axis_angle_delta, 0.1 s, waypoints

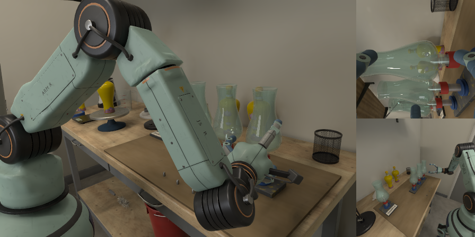R 412 -379 174, 94 34 1, -18 52 -84, 121, tips 0 -68 147, 59 34 147, -59 34 147. Base. Camera -73 -681 419, 59 75 -29, 77 -63 -7

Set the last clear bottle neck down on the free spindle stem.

position: -5.9 -2.1 0.0; rotation: 0.34 0.07 0.94 0.2; gripper: 12.0; thumb: 0.0 0.0 0.0; index: -0.1 0.0 0.1; middle: 0.0 0.0 0.0
base: 0.0 0.0 0.0
